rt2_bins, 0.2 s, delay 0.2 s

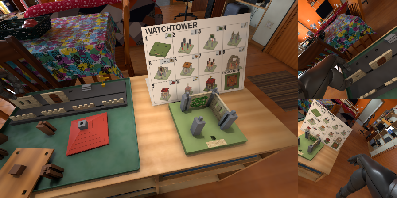R 429 -431 307, 0 0 -100, 98 22 0, 96, tips 15 -12 123, 21 106 124, 4 106 125, -13 107 122, -28 104 102. L 494 605 104, 0 1 -100, -94 -33 0, 21, tips 15 -29 124, 24 -65 126, 6 -65 126, -10 -40 66, -21 -40 59. Base. Camera 249 17 421, 65 16 -74, 17 -98 -6

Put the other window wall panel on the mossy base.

0 128 128 128 128 128 128 0 128 128 128 128 128 128 128 128 128 128 128 128 128 128 128 127 127 116 126 128 128 198 128 128 128 128 128 128 128 128 128 128 128 128 128 128 128 128 128 128
